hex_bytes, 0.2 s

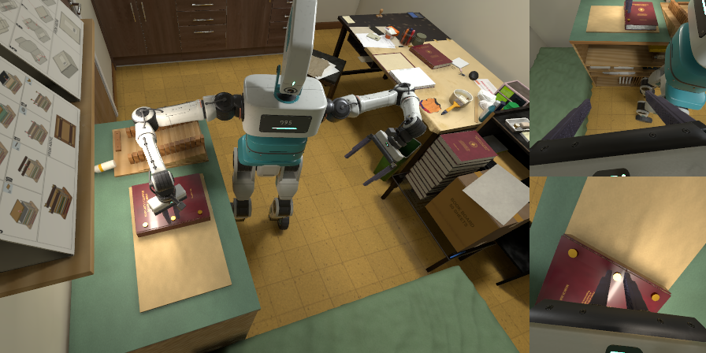R -248 1088 559, -1 100 0, -76 -1 -65, 28. L 482 893 722, -57 80 -18, -43 -10 90, 128. Base. Camera 1151, 9 80 59, 99 -12 0

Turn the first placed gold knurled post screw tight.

8028047BE8078017AFC79800800800800800800000800800800
